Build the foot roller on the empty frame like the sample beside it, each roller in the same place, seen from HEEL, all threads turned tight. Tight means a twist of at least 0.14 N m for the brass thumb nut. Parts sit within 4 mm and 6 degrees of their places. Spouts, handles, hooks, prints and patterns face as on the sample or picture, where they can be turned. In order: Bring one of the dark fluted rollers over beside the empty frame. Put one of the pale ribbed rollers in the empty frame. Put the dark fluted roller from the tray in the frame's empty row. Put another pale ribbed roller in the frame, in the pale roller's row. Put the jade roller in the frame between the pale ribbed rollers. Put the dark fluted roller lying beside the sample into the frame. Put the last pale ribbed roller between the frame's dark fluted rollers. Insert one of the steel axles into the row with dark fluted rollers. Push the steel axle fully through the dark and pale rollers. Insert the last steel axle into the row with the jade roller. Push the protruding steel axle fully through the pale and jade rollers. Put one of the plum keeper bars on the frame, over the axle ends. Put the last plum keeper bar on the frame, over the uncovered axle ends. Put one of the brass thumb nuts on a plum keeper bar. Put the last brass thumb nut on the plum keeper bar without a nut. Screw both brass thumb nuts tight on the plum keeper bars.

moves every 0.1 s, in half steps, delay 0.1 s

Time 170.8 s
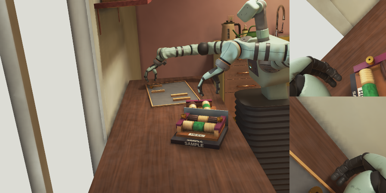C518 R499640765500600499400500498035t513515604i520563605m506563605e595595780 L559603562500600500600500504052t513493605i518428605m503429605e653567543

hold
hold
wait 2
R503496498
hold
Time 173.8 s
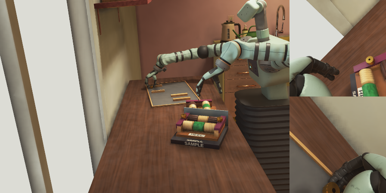C518 R498650764500600500400500497019t512523604i520555606m505555605e594600778 L559603562500600500600500504080t513508604i520414605m505412606e653567543

hold
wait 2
Le495512496
Le491522495
Le491526495
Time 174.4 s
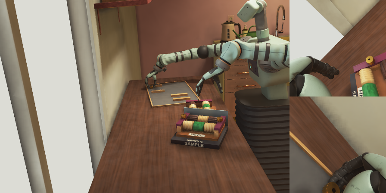C518 R498650764500600500400500497019t512523604i520555606m505555605e594600778 L559603562500600500600500504080t513511603i520414605m505410605e653568543

Le489524496
Le489526496
Le488526497
L503496500e488532497
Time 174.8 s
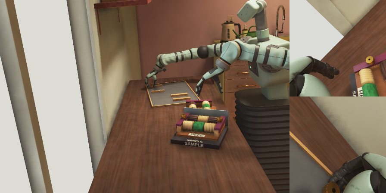C518 R498650763500600500400500497019t512523604i520555606m505555605e594600778 L559603562500600500600500504080t513511603i520413605m505410605e652575541

Le483536498
Re496504495 Le483538501
Le481540502
Re498494497 Le484530502
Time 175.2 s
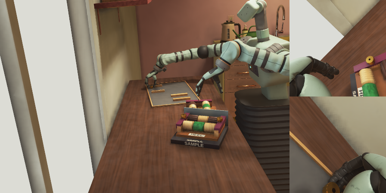C518 R498650764500600500400500497019t512523604i520555606m505555605e594600778 L559603562500600500600500504080t513511603i520413605m505410605e649583541

hold
hold
hold
hold
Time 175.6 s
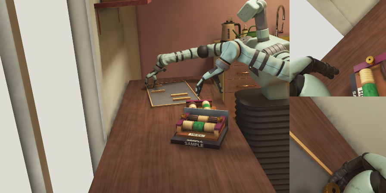C518 R498650764500600500400500497019t512523604i520555606m505555605e594600778 L559603562500600500600500504080t513511603i520413605m505410605e647588542

R503484500 L501502512500496500500t500496501i500501500m500501500
R505470496500498500500 L501510524500492500500t500488501i500507500m500507500
R516460478500486500500 L501518540500486500500t500483501i500511500m500512500e498458497
R527456456500474500500 L500526556500480500500m500512500e493434501
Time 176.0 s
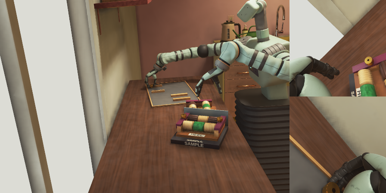C518 R499647763500600500400500497019t512523604i520555606m505555605e594598778 L558605564500600500600500507080t513507604i520415606m505412605e647586541

R539466437500462500500 L500534571500476500500t500488500i501509499m500512500e478418504
R547480420500452500500 L495540582501472502500t500487500i500512500m500512500e453404514
R551488415500448500500 L494546591501468502500t500493500i500513500m500512500e424400526
R551490412499446498500 L495548595500468500500t500495500i500505500m500511500e398410541
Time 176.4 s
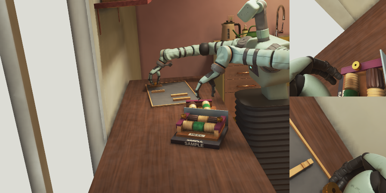C518 R506641750500600500405500470019t512523604i520555606m505555605e597596782 L557613579500600499597500525050t513490604i520428605m505427605e642569543

R551492412499446498500 L495548592500468500500t500497500i500505500m500505500e384434552
R550490411499446498500 L495546588503470500500m500504500e383458561
R551490410499446498500 L496538574504474502500t500499500i500501500m500501500e396472565
R554488410497446500500t500513496m500495498 L499530561501478502500t500495499i500503499m500504499e414480562
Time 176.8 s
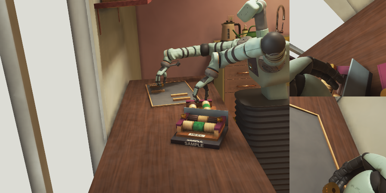C518 R517639730500600501424500434019t512523604i520555606m505555605e597598782 L556624599501600499588500548035t513485604i520437605m505437605e618554554

R554488410497448500500 L501520544501484502500t500499500i500501500m500501500e436486552
R553490411499448498500 L501512527501490502500t500495500i500503500m500503500
R551488410500446500500 L501504512500494500500t500501501i500500501m500499501
R551490410500446500500 Lt500501500
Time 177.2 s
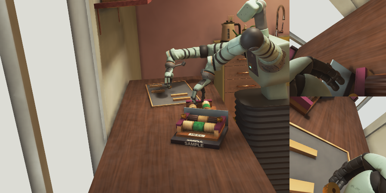C518 R528637711500600500456500410019t511523604i520554606m505555605e594599777 L555630610500600499581501558030t513482604i520439605m505439605e604550565

R550488411499446498500 Li500499500m500499500
R550490411499448498500
R551490412500448500500
R552490414500448500500
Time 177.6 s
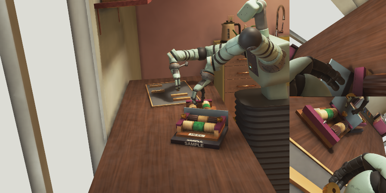C518 R539636691500600500496500400019t511523604i520554606m505555605e587601766 L555631610500600499581500559031t513483604i520439605m505439605e603550566

R551488412499448498500
R551488412499448498500
R549490414500448500500
R549490416500450500500
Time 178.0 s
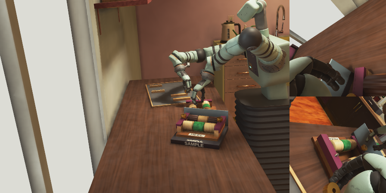C518 R550634671501600500536500407019t511523604i520554606m505555605e581601749 L555630610500600499581500559032t513483604i520438605m505439605e603550565

R547488423498454501500
R540490434498460501500t502512497
R530492454500472500500 L502496503
R519494472500484500500
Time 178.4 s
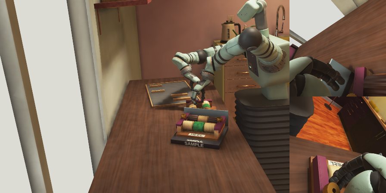C518 R559633653500600500567500426019t511523604i520554606m505555605e579599730 L555631610500600499581500559032t513483604i520438605m505439605e603550565

R510496490498492501500
hold
R502496503
hold
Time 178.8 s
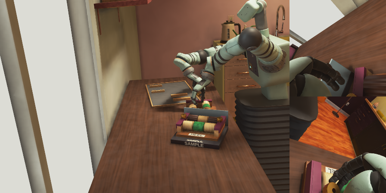C518 R562632649500600500573500431020t512523604i520554606m505555605e579598725 L555630610500600499581500559032t513483604i520438605m505439605e603550566

hold
hold
hold
R502496506
hold
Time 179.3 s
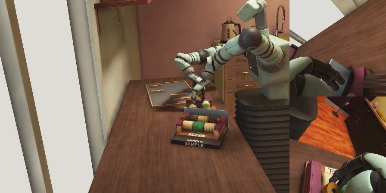C518 R562632649500600500573500431020t512523604i520554606m505555605e579598725 L555630610500600499581500559032t513483604i520438605m505439605e603550566

hold
hold
E506500
E527502
E558504
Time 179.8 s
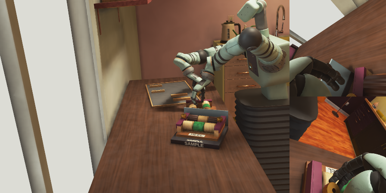C518 R562632650500600500573500431020t512523604i520554606m505555605e579598725 L555630610500600499581500559032t513483604i520438605m505439605e603550566

E592507
E619509
E637510
E644511
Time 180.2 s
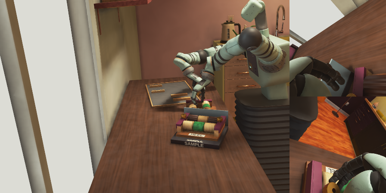C518 R562632650500600500573500431020t512523604i520554606m505555605e579598725 L555630610500600499581500559032t513483604i520438605m505439605e603550566

E639510
E622509
E594507
E558504
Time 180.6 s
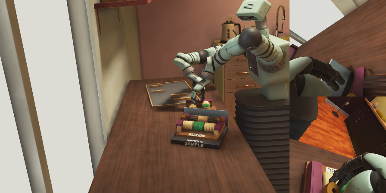C518 R562632650500600500573500431020t512523604i520554606m505555605e579598725 L555630610500600499581500559032t513483604i520438605m505439605e603550566

hold
hold
hold
hold
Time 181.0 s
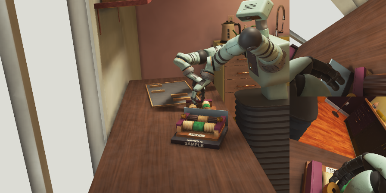C518 R562632650500600500573500431020t512523604i520554606m505555605e579598725 L555630610500600499581500559032t513483604i520438605m505439605e603550566

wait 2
R502506501 L503504499502500501500
R502514501501500498500 L505512498
R504514502 L506520497
R504510502498500499500 L505524496
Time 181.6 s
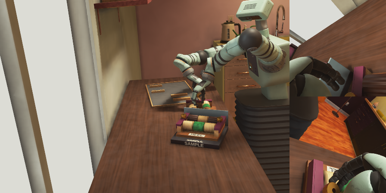C518 R562634650501600500573500431020t512523604i520554606m505555605e580599725 L555632609500600500581500559032t513483604i520438605m505439605e603551565

R502508501 L506520497
R501506503 L505514498
R503506504 L504506500
R504504502t503512497
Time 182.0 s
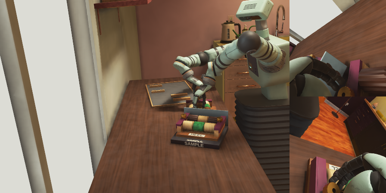C518 R561637650501600500573499431020t512523604i520554606m505555605e580601725 L556637608500600500581500559032t513483604i520438605m505439605e601553565

hold
R504498502
hold
hold
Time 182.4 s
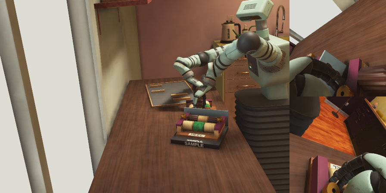C518 R562638650501600500573499431020t513522604i520554606m505554605e580602725 L556638608500600500581500559032t513483604i520438605m505439605e601554565

R502496501501502503500t502514496i499492497 L502498501t500497500i500503500m500503500
R503496499 L502500501t500495500i500505500m500505500
R503496499500498500500
R502496501500496500500 L501498503500498500500t500496500i500505500m500505500
R502496501500500500500 Lt500496500i500505500m500505500
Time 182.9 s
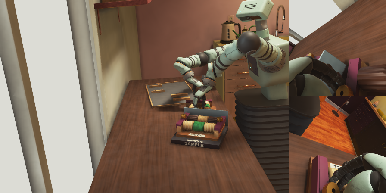C518 R561638649500600500573500431019t513522604i520554605m505554605e580601725 L556638608500600500581500559024t513479604i520442605m505443605e601554565

R502496501500512500500 L504496502500510500500t500501500i500505500m500505500
R502496501500550500500 L504496502500550500500t501497499i500501499m500501499
R502496501502590501500 L504498502502590501500t501491498i499504499m500503498
R504496502501608503500 L504498502502610501500t501485496i499506498m500505497
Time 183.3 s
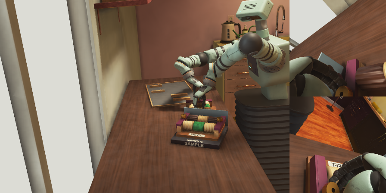C518 R561638649501600501560500420019t514522604i520554605m505554605e580602729 L556638608500600500589500546022t512480604i520445606m505445606e605556561

R504496502499610502500t500514496 L504496500500612500500t501485496m500506497
R502496501496596500500 L504496500500598500500i499508498m500508498
R502496501496580498500 L504496502502582501500e525500491
R502496501498574499500 L502496501502576501500
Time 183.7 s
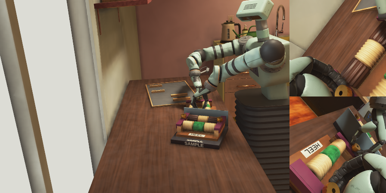C518 R561638649500600501485501401019t512522604i520554605m505554605e580599743 L556638608501600500595499468019t513476604i520444605m505444605e621561549

R502496501500574500500 L500496500502574501500m500508497e497514496
R502496501500574500500 L500496500499572502500e489528494
R502496501500574500500 L502496501499574502500
R502496501500588500500 L504496502500588500500
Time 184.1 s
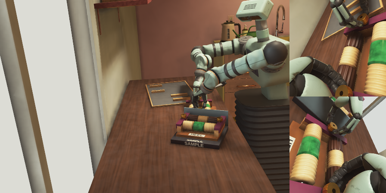C518 R562638649501600500434500425019t511522604i520554605m505554605e579594742 L556638608501600499563499423019t513477604i520445605m505445605e622564548

R502496501503604499500t502512497i499493498 L503496504501604498500t500489497i499507498m500506498
R502496501503612499500t501505499i500497499m500498499 L503496504503614499500t500495499i500503499m500503499
R502496501502610501500t500499500i500501500m500501500 L504496502502612501500t500501500i500499500m500499500
R504496502501576503500 L504496502500576500500i500498500e448526525
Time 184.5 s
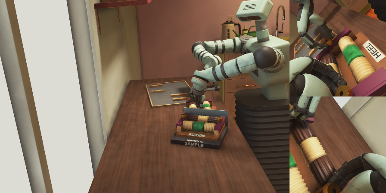C518 R561638649501600499401501490020t511522604i520554605m505555605e578584726 L556638608501600500493500400020t513477604i520445605m505445605e611568552

Rt501499500i500502500m500502500 L503496504498530499500t500501500i500498500m500498500
R504494502502506501500t501498500i500503500m500502500 Lt500502500i500498500m500498500
R503496504t501496500i500505500m500505500 L504496502499502502500t500504500i500495500m500495500
Rt501494500i500507500m500507500 Lt499507500i500493500m500493500
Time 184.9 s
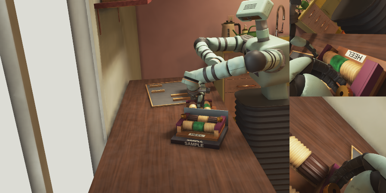C518 R561638649500600499403500523024t511520604i520556605m505557605e580577717 L556638608501600500460500408024t514480604i521442605m505443605e604571555

Rt501496500 Li499495500
Ri500504500m500503500 Lt499503500
R502498501501482498500t501499500 L501496503498482499500
R504498502501438498500 L503496504498436499500
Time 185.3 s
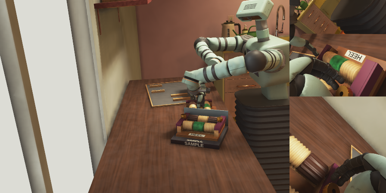C518 R561638649500600499403500523035t512515604i520563605m505564605e580577717 L556638608500600500460500408036t513486604i520436606m505436605e604572555

R503498504500402500500 L504498502500400500500
R503498504500388500500 L504496502499388502500
R503498504499390502500 L504496502499392502500
R501498503499404502500 L502496501502406501500
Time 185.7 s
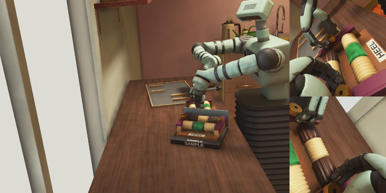C518 R562638649501600501408502461036t512515604i520563605m505564605e578589733 L556638608501600499524499403036t513485604i520436606m505436605e616569549

R499498502497416501500 L502496501502418501500e522482498
R500498500498420499500 L504498502500422500500
R502496501498420499500 L503496504500420500500
R501496503498420499500t500501500 L501496503499418502500t500499500i500501500m500501500
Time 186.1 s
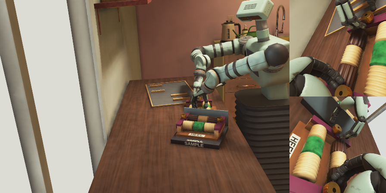C518 R561638649500600501454501411036t513515604i520563605m505564605e579596743 L556639608502600500579499438036t513485604i520436606m505436605e623565547

R503498504500412500500t500505500i500496500m500496500 L501496503499410502500t500494500i500506500m500506500
R502498501500398500500 L499496502499396502500
R502496501500388500500i500496500m500496500 L499496502499388502500i500506500m500506500
R502496501499386502500t500504500i500496500m500496500 L500496500499386502500t500496500i500506500m500506500e406482563
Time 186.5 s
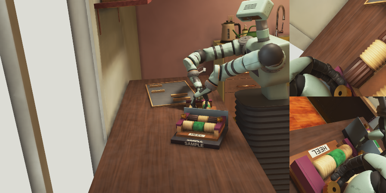C518 R561638649500600501520501402030t513518604i520561605m505561605e580601739 L556638608501600500600499503028t513482604i520440606m505440606e616565550

R504496502497416501500i500496500m500496500 L502494501499416502500t500496500i500506500m500506500
Rt500503500i500496500m500496500 L502494501497464501500i500506500m500506500
R506496501502524501500t500503500i500501500m500496500 L504496502498522499500t500501500i500506500m500501500
R504496502502576501500t500501500m500496500 L505496503498574499500t501495499i500503499m500503499
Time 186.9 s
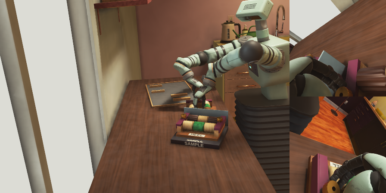C518 R561638649500600499572499430023t513521604i520557605m505557605e580600726 L556638608500600501581500558021t512480605i520446606m505445606e602562560

R503498504502604501500i500499500m500501500 L505498503500604500500t501489497i499505498m500505497
R504498505500612500500t501506498i499496499m500499499 L505498503500614500500t502483495i499508496m500508496
R505496503497604501500t502512497i499493499m500496498 L506496501500606500500
R504496502497592501500t502515496i499493498m500493497e499474524 L504496500502592501500t501486496
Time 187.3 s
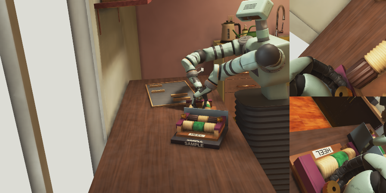C518 R561639649500600502510502400022t512522604i520557605m505556605e580599741 L556638608501600500600499493019t513478604i520446606m506446605e618565549

R502494501499582502500m500494498 L502496501502584501500
R503494499500580500500i499493498m500494498 L500496500502580501500i498508498
R503494499498580499500 L498496499502578501500
R503494499500580500500t503514496 L500496500500580500500
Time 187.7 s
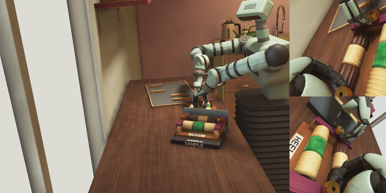C518 R561639650500600501446501416019t512523604i520556605m505554604e579593743 L556639608501600500574499433019t513478604i521447605m506446605e623566547

R504496502500592500500 L501496503500594500500
R504496502500606500500t503511497i499494499m499496499 L501496503500608500500t501489497i499507498m499506498
R502496501502612501500t501504499i500498499m500498499 L501494503502614501500t500496499i500502499m500502499
R502496501502608501500t500499500i500501500m500501500 L503496504502610501500t499500500i500499500m500499500
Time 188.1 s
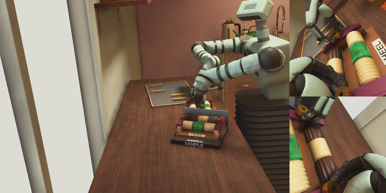C518 R562639649501600500404501471019t512523604i520556605m505554605e578585731 L556638608501600499513499401019t513478604i520447605m506446605e615569550

R502494501502572501500t500499500 L502496505500572500500t500501500i500498500m500498500
Rt500499500i500503500m500502500 Lt500501500i500498500m500498500
R503494504502504501500t501499500i500503500m500503500 L503496504497506501500t500502500i500497500m500497500
R503496504t501496500i500506500m500506500 L504496502t499504500i500494500m500494500
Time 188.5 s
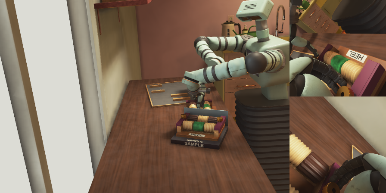C518 R561638649501600500403501523023t511520604i520557605m505555605e580576717 L556638608501600501461501408024t514481604i520445605m506445605e605573555

Rt502494500m500507500 Lt499506500i500492500m500492500
Lt499506500m500494500
Rt501497500i500502500 Lt499502500
L502496501500498500500t500499500
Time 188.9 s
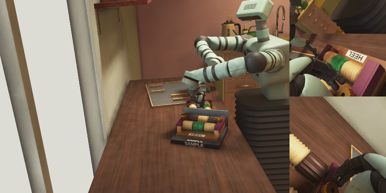C518 R561638649500600500403500523034t512515604i520563605m505562605e580575716 L556638608500600500460500408036t513486604i520438605m506437605e605573555

R504498502500466500500 L504496502500466500500t500498500e519490490
R504498502500418500500m500501500 L504498502498418499500
R505498503498394499500 L502498501498394499500
R504498505498388499500 L503496499499388502500
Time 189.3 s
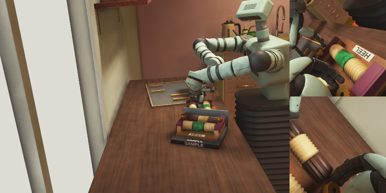C518 R561638649501600501400501494036t513514604i520563605m505563605e579581724 L556639608501600499489499401036t513486604i520436605m506436605e610571552

R503496504497396501500 L503496499501396503500
R502496501497412501500 L504496502502412501500
R500498500500420500500 L504496502500420500500
R500498500500420500500 L502496501500422500500
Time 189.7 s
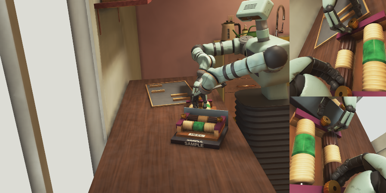C518 R562638649500600501433501426037t513514604i520563605m505564605e579593741 L556638608501600500562499422036t513485604i520436605m506436605e622567547

R501496503498420499500 L501496503502420501500e493494505
R501496503498418499500t500503500i500498500m500498500 L501496503499416502500t500497500i500503500m500503500
R501496503500406500500t500505500i500496500m500496500 L501496503499404502500t500495500i500505500m500505500
R502498501500392500500 L499496502499392502500t500495500i500505500
